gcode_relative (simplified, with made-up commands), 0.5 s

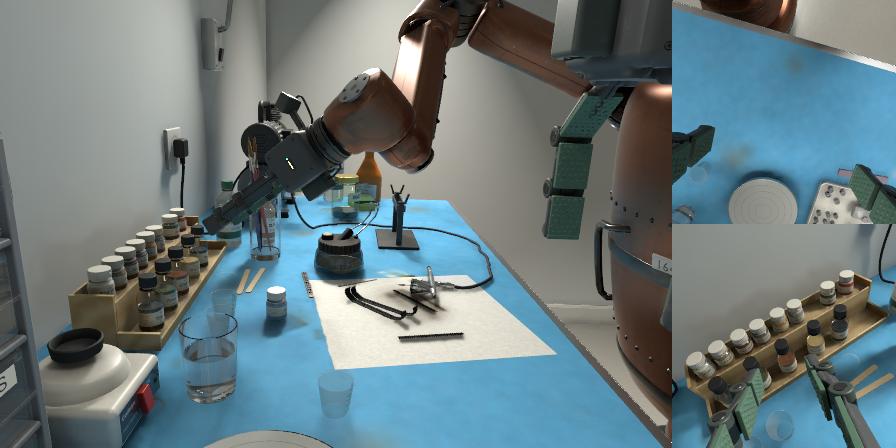R 782 -64 147, 75 -25 -61, -32 -95 0, 50. L 441 318 221, 0 0 -100, 0 100 0, 138. Camera 609 606 327, 2 -96 -27, -100 -3 3

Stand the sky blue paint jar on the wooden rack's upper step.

T1 G91 G1 X-71.4 Y19.3 Z-39.2 A0.3 B1.6 C13.2 S49.5
